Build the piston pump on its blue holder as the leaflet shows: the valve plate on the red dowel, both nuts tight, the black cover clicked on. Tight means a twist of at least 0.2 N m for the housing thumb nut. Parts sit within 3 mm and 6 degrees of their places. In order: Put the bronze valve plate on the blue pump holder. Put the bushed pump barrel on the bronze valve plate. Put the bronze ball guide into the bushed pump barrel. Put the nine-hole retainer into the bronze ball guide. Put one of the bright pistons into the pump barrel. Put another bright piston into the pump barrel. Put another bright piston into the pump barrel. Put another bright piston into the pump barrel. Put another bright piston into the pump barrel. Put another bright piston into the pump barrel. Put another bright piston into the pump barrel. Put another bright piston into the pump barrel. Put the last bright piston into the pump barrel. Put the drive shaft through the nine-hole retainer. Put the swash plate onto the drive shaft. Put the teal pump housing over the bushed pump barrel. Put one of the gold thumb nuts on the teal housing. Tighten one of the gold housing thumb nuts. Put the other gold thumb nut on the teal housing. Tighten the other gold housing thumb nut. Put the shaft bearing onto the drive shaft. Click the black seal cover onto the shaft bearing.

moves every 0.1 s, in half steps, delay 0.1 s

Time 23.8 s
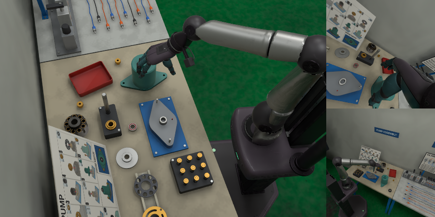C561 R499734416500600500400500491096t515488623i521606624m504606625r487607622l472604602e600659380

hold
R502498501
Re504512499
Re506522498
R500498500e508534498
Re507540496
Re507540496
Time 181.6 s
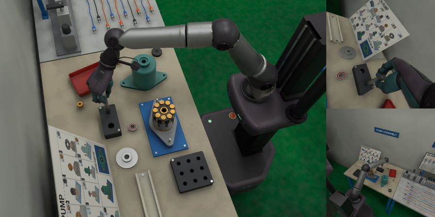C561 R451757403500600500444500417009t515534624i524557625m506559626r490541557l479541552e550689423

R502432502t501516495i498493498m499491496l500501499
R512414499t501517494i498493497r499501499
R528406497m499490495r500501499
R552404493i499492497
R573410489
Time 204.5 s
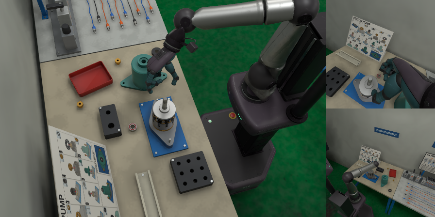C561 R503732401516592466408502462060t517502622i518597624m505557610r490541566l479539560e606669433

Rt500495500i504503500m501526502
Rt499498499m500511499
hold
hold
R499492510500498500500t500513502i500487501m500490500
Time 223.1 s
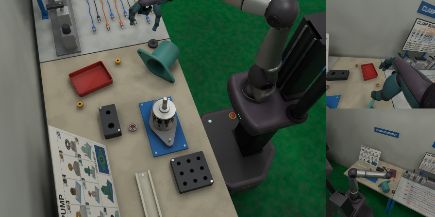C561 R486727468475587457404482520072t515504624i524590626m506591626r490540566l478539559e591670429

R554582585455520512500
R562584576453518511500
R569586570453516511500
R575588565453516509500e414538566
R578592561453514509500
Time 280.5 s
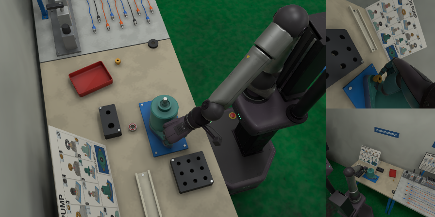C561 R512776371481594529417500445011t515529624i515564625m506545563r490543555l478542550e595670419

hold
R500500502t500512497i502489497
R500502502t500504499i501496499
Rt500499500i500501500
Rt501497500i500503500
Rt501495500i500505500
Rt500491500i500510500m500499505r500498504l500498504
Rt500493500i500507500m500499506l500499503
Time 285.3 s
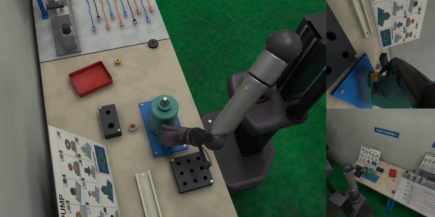C561 R508777375482574564404499473024t515519625i515571625m507544574r490540566l479539560e588677399

R530496433
R565496462t505512499i500501500
R589500506t504512499
R573498549t501503500
R533498575t500499500
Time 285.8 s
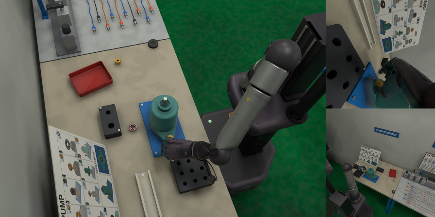C561 R515777364482574564404499473024t516520624i515574625m507544574r490540566l479539560e589678396

R498498581t499498500
R473502579
R437502554i498487499
R414500504i499484499
R429500455i500494499
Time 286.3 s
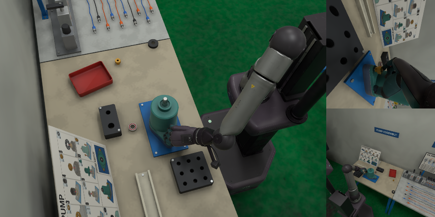C561 R515777378481574564404499473026t515519624i515577625m507544574r490540566l479539560e591675403

R467500431i500501500
R505498425
R528496433t503505500
R563496462t505512500
R589498506t503512500
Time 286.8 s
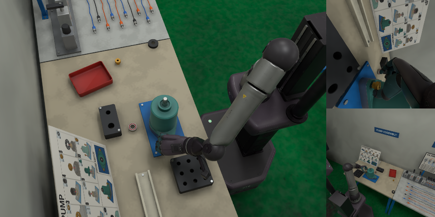C561 R509777366482574565404500473032t513511624i515574625m507544574r490540566l479539560e587679395

R575498549t501503500
R535498575t499499500
R498500581
R472502581
R435502554i499488500
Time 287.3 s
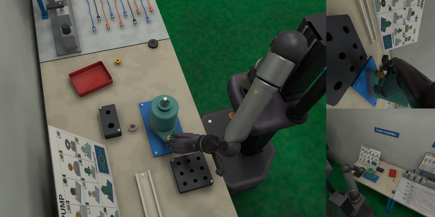C561 R519777370480575563404499471029t515520624i517585625m507544574r490540566l479539560e592675401

R414500504i499484500
R429500455i500495500
R467500431i499500500
R505500425i500502500
R530498433t504505500i500502500
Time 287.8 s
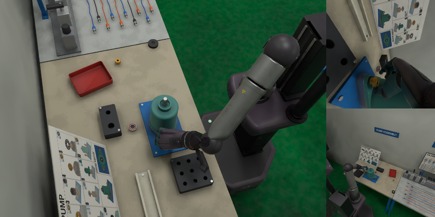C561 R507778373482574565403500474029t512515625i515572625m507544574r490540566l479539560e587678397

R563496462t506511500
R589498506t504512499
R573498549t501503500
R535498575t499499500
R498498581
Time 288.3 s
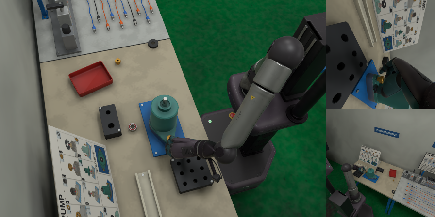C561 R519778367481574564404499473023t516522624i515574625m507544574r490540566l479539560e591677397

R471502579
R437502554i499487500
R413500512i500484499
R422500487i500495500
R453500490i499501500
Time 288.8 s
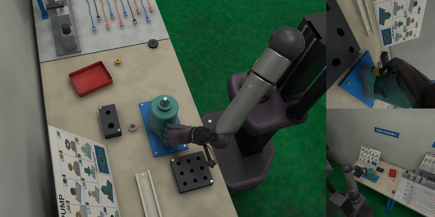C561 R511777377482574564404499473024t515519624i516573625m507544574r490540566l479539560e590676401

hold
hold
Ri500501500
hold
R504500484
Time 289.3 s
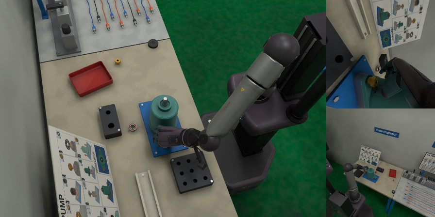C561 R505778376482574564404500473025t515519624i515574625m507544574r490540566l479539560e587677399

R512500455
R520498434
R525498423
R549498441t508507500
R582498478t509513500
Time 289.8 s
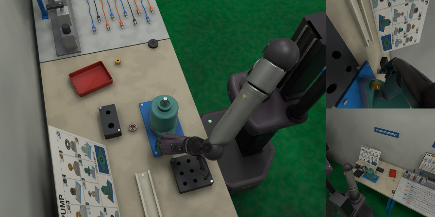C561 R508778367482574564404499473034t511510625i515574625m507544574r490540566l479539560e587679395

R585500530t504507500
R554498565t500501500
R514498579t498499500
R488500582
R454502567t499499500i499491500
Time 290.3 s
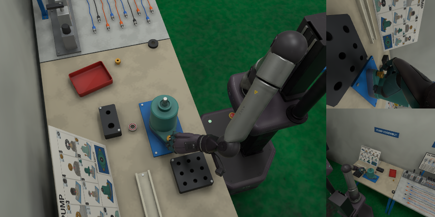C561 R519777370480575563404499471030t516520625i517586626m507544574r490540566l479539560e592676400

R421502532i499483500
R417500476i500488499
R446500441i500498500
R487500427i500502500
R515498426
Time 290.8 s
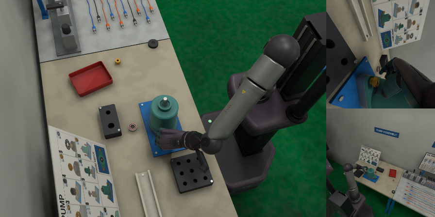C561 R507778373482574565403500474029t512514625i515572625m507544574r490540566l479539560e587678398

R547496445t505509500
R582498480t505514499
R585498530t502507499
R554496565t500501500
R514498579t499498500
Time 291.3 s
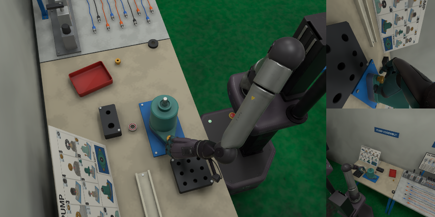C561 R518778367481574564404499473022t516521624i515574626m507544574r490540566l479539560e590678396

R488500582i499499500
R454502569i498492499
R419502534i499483499
R418500478i500488499
R448500439i500498500
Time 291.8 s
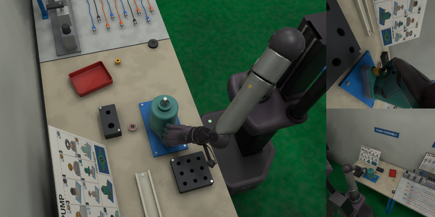C561 R511778377482574564404499473024t515519624i516573625m507544574r490540566l479539560e591675402

R489500425i499502500
R515498426
R545496445t505509500i500502500
R583498482t505514500
R585498530t502507500
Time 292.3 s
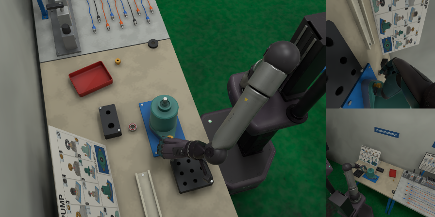C561 R511778364482574565404500473026t515518624i515574625m507544574r490540566l479539560e587680393

R556498565t500501500
R514498579t499498500
R488500582
R454502569i498491500
R419502534i499483500
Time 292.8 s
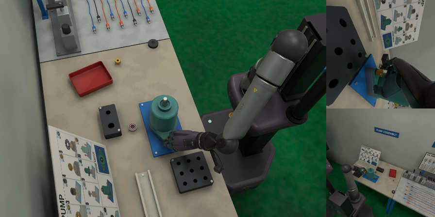C561 R518778375481574564404499472031t515520624i516586625m507544574r490540566l479539560e593675401

R418500478i500488500
R446500441i500498500
R489500427i500502500
R515498426i500503500
R532496441t505508500
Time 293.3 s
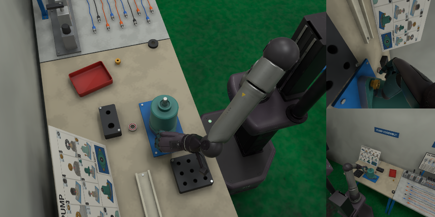C561 R507778370482574565404500474033t511510625i515573625m507544574r490540566l479539560e587679396

R545498472t505513500
R542498514
R521494548t500501500
R501494552
R495496537
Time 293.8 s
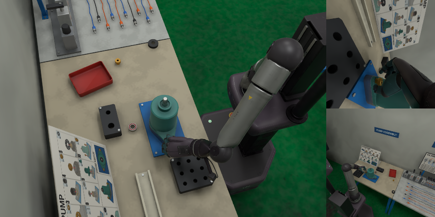C561 R513778368481574564404499473023t516521625i515574625m507544574r490540566l479539560e589678395

R498498516t499499500
hold
R500498504
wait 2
R510500477
R520502458
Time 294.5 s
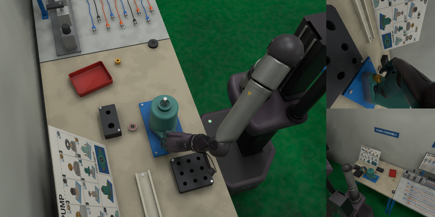C561 R513778371482574564404499473024t515519625i515574625m507544574r490540566l479539560e590677398

R539502462
R549502489
R537500533
R514498565
R491498577500500498500
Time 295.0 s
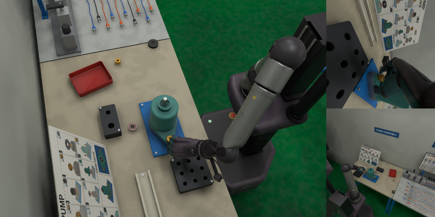C561 R519778367482574564404499473024t515519625i515574625m507544574r490540566l479539560e592677397

R474500583
R439502558i498489500
R413502516i498484499
R419500490i499494499
Ri499500500
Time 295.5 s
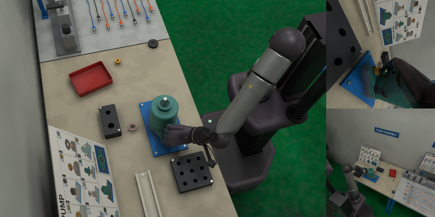C561 R512778378482575564404500473025t515519625i515573626m507544574r490540566l479539560e590676401

R484498498i500502501
Ri500502500
R500498502
hold
R505500485
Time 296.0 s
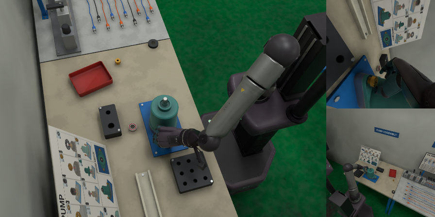C561 R505778376482574564404500473025t515519625i515574625m507544574r490540566l479539560e587678398

R510498459
R518498436
R523498425t503501500
R546500439t508505500
R582500472t511513500
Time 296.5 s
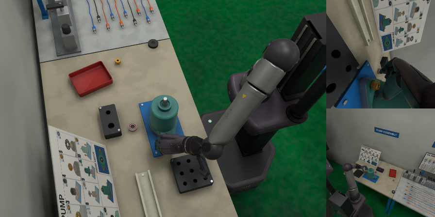C561 R508778367482574564404500473035t509509625i515574625m507544574r490540566l479539560e587679395

R586498522t505509499
R558496561t500502500
R516498579t498499500
R489500579
R458502570i499493500
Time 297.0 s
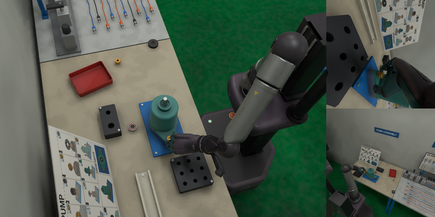C561 R519778370480575563404499471029t515520624i517584625m507544574r490540566l479539560e592676399

R422502542i499485500
R416500484i500487499
R442500443i500498500
R485500427i500502500
R513498426
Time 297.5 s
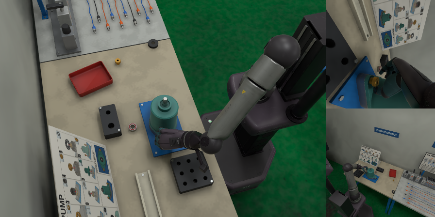C561 R507778373483574565403501474028t512516624i515572625m507544574r490540566l479539560e588678397

R542496440t506508500
R580496474t509513500
R587498524t504509499
R560498563t500501500
R518498579
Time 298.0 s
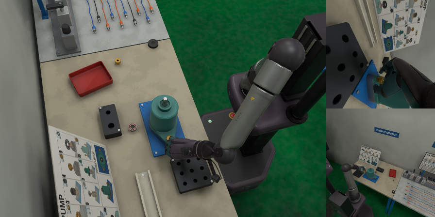C561 R518778366482574564404500473023t517522624i515574625m507544574r490540566l479539560e591678395

R489500579
R457502574t499499500
R416504548i496489500
R415502490i498485499
R444500443i500497500
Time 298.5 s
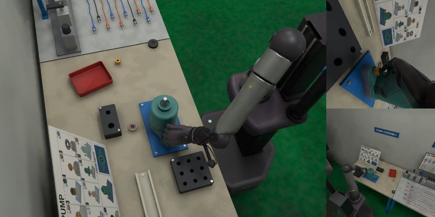C561 R511778378482575564404500473024t515520624i515574625m507544574r490540566l479539560e591675401

R485500425i500501500
R513498424
R532496435t507506500
R545496464t509513500
R546498502502500502500t504509499
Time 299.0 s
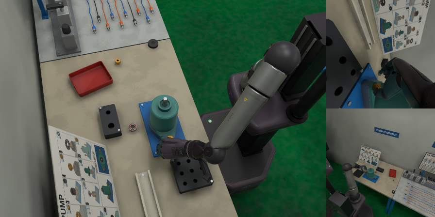C561 R510778364482574564404500473028t514516624i515574625m507544574r490540566l479539560e587680393

R532498521506496503500t500502500
R513498529513492505500t499499500
R497498536519488506500
R493500535519484506500t499501500i500497500
R497500528517478506500t500507499i501493499m500500498r500501499l500500499
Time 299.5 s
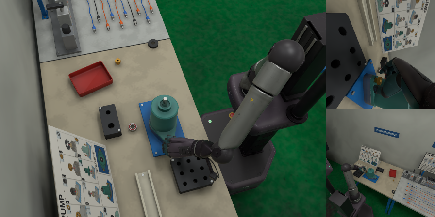C561 R514778368477569569405500469024t515520624i515574625m507544574r490540566l479539560e590679394

R502500516513474507500t500502500i500498500m499500500r500501500l500499500
R505500508511470507500t501507499i501493499m500500499r500500499l500500499
R505500506511470507500t500501500i500499500m500500501r500500501l500500501
R504500504513470507500t500506499i500494499m500500499r500500499l500500499
R504500504513476505500t499497501i499504501m500500501r500500501l500500501
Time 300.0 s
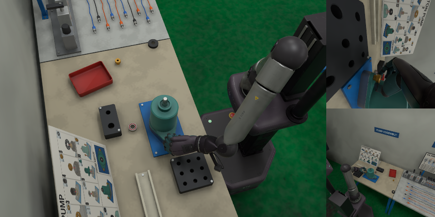C561 R513778371461561569413499451015t516526624i516567625m506544573r490540566l479539559e592678396

R504500502509482505500
R502500504504488504500t500495501
R502500504502494502500t500498500i500501500
hold
hold
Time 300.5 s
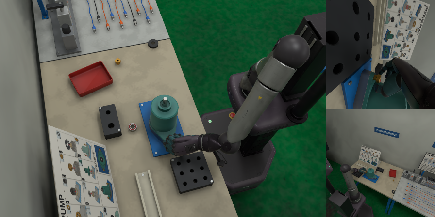C561 R513778371452556567419500442020t515523624i515571626m506544574r490540566l478539560e594677397

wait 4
R502498502
R502496502t500505500i500494500
hold
R500498502i500494500
R500500502498506500500t500504500i500499499
R500500502496512498500
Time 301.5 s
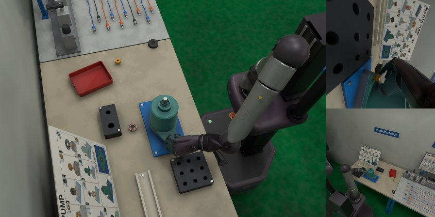C561 R513778371452556567419500442013t515528624i515567626m506544574r490540566l478539560e594677397

R498498500494522497500t500499500i500497499
R498498500492530497500t501514496i502482495m500500498r500500498l501500498
R496498500492534497500t503529489i505468488m500500497r500500497
R498498502492536497500t505539481i508461480m500500497r500500497l501500497
R498498502494536497500m500500497r500500497
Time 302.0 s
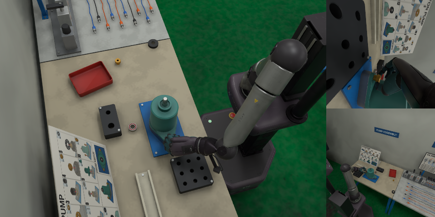C561 R513778371465560572410499457009t515530624i516564625m506544572r490540564l479539558e592678394

R498500500496538496500i507462480m500500497r500500497l501500497
R498500500498538496500m500500497r500500497
R498498502500538498500t507538481m500500497r500500497l500500498
R498498502502538498500m500500497r500500497l500500498
R498498502504538500500
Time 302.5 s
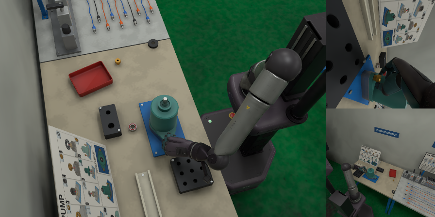C561 R513778370486563577402500482009t513530624i515564625m507544567r490540560l479539554e588682389

R498500502506538499500m500500497r500501498l500501498
R498500502508538499500
R498500504510538499500
R498500504510536499500t509538481m500501498r499501499l500501499
R498500504508530499500
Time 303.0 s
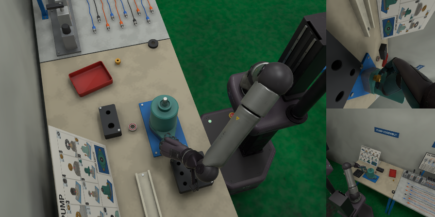C561 R512778370506559581400500507009t513530624i515564625m507544564r491541557l479540552e583688381

R500498504506522499500
R502498504504514500500i508463481r500501499l500501499
hold
hold
hold
